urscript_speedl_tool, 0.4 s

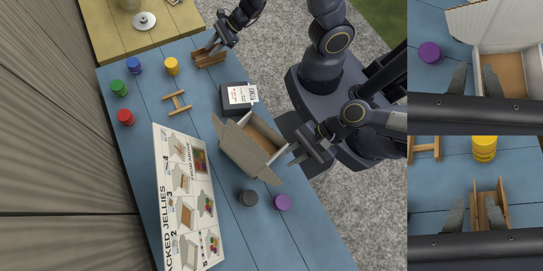R 17 772 643, -65 71 -27, -38 0 92, 32. L 247 669 158, -52 81 -28, -56 -7 82, 24. Base. Camera 861, -1 94 33, 100 1 0

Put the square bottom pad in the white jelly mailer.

speedl(in_tool([0.000, 0.001, 0.001, 0.00, 0.00, 0.00]), a=5) # right
rq_move(181) # right
speedl(in_tool([-0.113, 0.054, 0.091, 0.33, -0.21, -0.20]), a=5) # left
rq_move(200) # left
set_base([0.000, 0.000, 0.000])
